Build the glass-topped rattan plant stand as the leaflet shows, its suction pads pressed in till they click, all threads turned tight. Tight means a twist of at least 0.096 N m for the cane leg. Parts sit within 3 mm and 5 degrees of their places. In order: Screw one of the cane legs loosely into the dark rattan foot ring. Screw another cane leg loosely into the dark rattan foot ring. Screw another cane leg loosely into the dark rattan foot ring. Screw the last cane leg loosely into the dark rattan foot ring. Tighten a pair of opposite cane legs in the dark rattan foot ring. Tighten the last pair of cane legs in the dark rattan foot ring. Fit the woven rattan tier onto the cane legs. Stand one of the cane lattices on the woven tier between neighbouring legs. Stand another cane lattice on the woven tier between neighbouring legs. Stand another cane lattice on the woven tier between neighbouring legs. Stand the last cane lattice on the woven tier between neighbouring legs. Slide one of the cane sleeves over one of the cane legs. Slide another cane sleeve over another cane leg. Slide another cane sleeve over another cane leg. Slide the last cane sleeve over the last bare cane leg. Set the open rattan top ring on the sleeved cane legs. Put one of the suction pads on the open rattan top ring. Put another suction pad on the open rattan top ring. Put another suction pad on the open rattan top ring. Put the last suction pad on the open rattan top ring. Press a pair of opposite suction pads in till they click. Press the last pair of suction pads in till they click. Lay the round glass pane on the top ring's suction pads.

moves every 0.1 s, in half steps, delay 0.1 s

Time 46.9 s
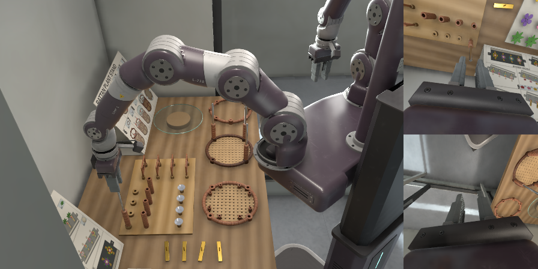C540 R592678536500600499405500469030e603562501 L419700433499600500499500400024e470594427

L504498501
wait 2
L504496499
hold
L502500498
L502512500
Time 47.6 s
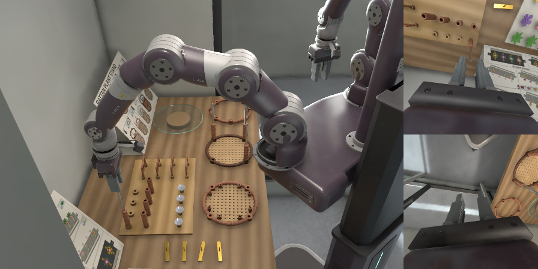C540 R592678536500600499405500469030e603562501 L420700433499600500499500400024e470594427

L502524500
L502540498
L502550498
L502554498500500500500
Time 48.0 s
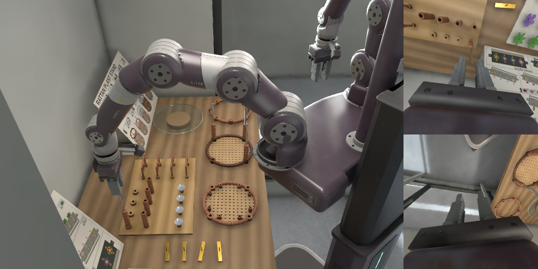C540 R592678536500600499405500469030e603562501 L420707432499600500499500400024e467600428

L502550500
L502540500
L504528501
L502512498
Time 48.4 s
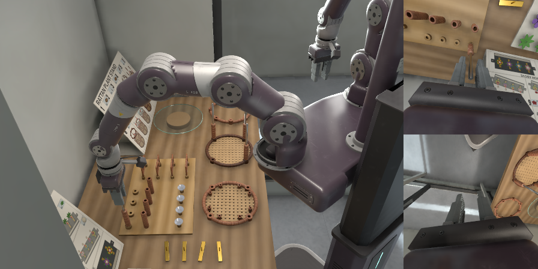C540 R592678536500600499405500469030e603562501 L419717433500600500499500400024e464607428

L502502498500500500476
hold
hold
hold
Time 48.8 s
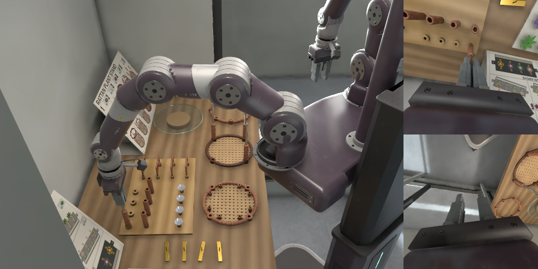C540 R592678536500600499405500469030e603562501 L419718432500600500499500400007e464607428

L502494500
L502480500
L504462501
L506434501500498500500
L511410506500496500500
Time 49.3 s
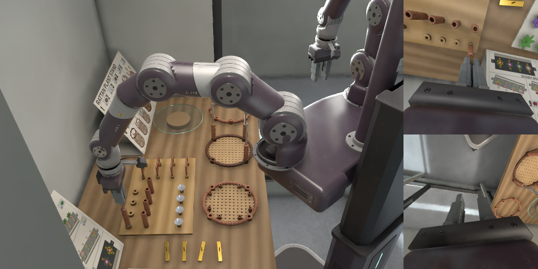C540 R592678536500600499405500469030e603562501 L419714433500600500499500400007e465605428

L526400516500486500500
L544408531500476500500
L571438552500460500500
L593474567500446498500
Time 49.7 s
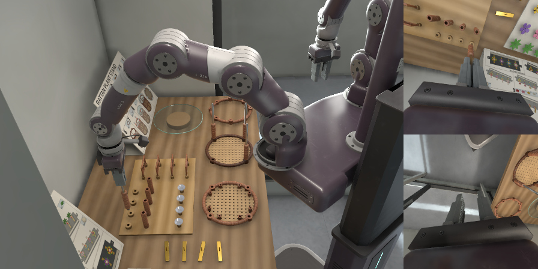C540 R592678536500600499405500469030e603562501 L424696436498600500509500400007e474589429

L607504578500438498500
L610520584500436498500
L610528588502434498500
L605528591502434498500
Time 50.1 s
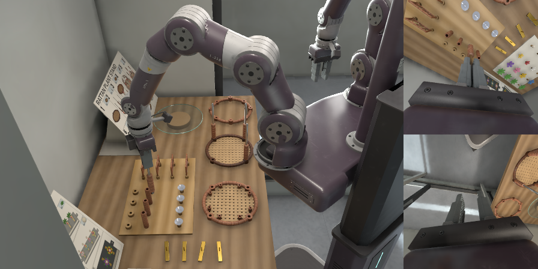C540 R592678536500600499405500469030e603562501 L444695451498600499548500412007e484582438

L601528595502434498500
L596528600502434498500
L589530605502434500500
L586530609502434500500
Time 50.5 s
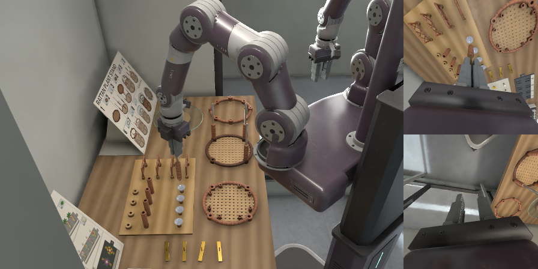C540 R592678536500600499405500469030e603562501 L465701471499600499583501444007e492583452

L582528612502434498500
L575528613504436499500
L568526606504440501500
L560524592502448500500
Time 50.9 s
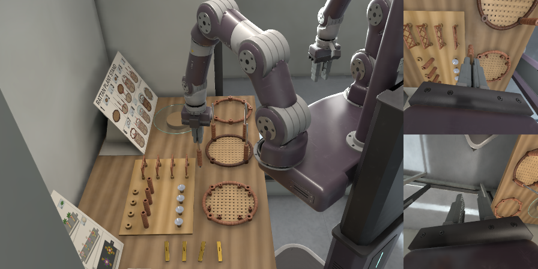C540 R592678536500600499405500469030e603562501 L482708493499600499599501487007e501589468

L546516568502462498500
L530510543502476498500
L513504518
L503500505502496500500
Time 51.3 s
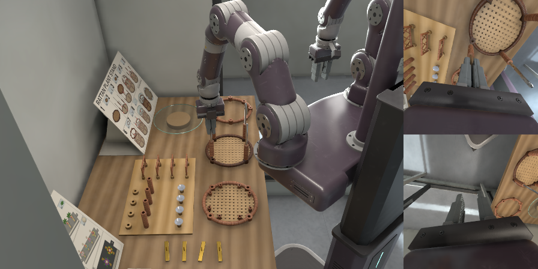C540 R592678536500600499405499469030e603562501 L492712509499600500599501517007e508594477

L500498500
hold
hold
hold
hold
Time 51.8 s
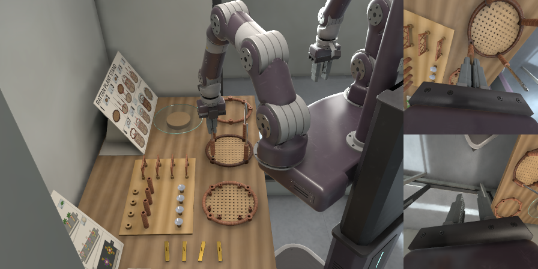C540 R592678536500600499405499469030e603562501 L492712509499600501598501518007e508594477

L499498496
hold
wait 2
L499508504
L499518508
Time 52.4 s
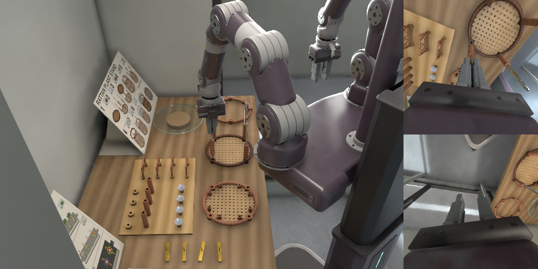C540 R592678536500600499405499469030e603562501 L492712509499600501598501518007e508595477

L499524508
L500524502500500500500
L500522500
L500520498
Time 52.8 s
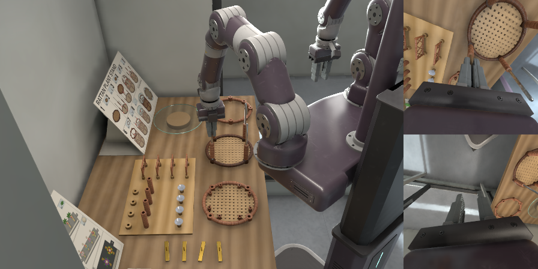C540 R592678536500600499405499469030e603562501 L491717511500600500598500518007e507599479

hold
L500504498
hold
hold
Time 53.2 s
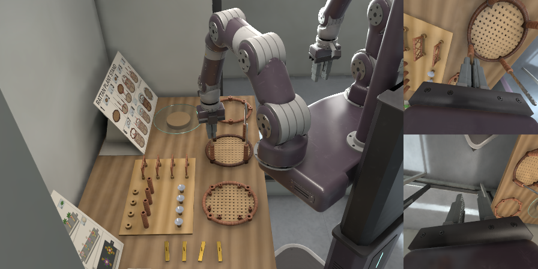C540 R592678536500600499405499469030e603562501 L491719511499600501598500517007e506600480

R490502498500486500500 L500504498500528500500
R478506499500468500500 L500504498500560500500
R460512500500438500500 L500504498500592500500
R443518501500412500500 L500504498500610500500
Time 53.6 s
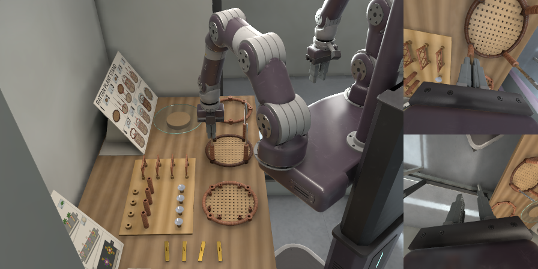C540 R589679536500600499411500455030e602562502 L491719511500600501599501490007e506600480

R431522503500396500500 L500504498500620500500
R427524503500388502497 L500504498500622500500
R425526500502386502500 L500504498500620500500
R425526500502384502500 L500504498500620500500
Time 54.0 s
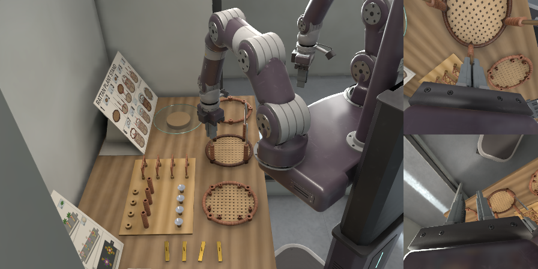C540 R573685537501600499476499403027e591567508 L491719511500600501549501413007e506600480

R425524502500384502500 L500504498500620500500
R423524502500384502500 L500504498500622500500
R423524502500384502500 L500504498500622500500
R425524502502384502500 L500504498500620500500
